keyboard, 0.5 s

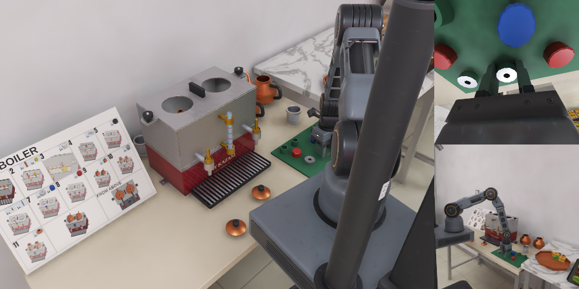R 331 850 989, 1 100 0, 84 0 54, 34. Base. Camera 1604, -3 63 77, 100 5 0

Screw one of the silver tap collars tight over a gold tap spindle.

> a3 r42 s1 q2 x33
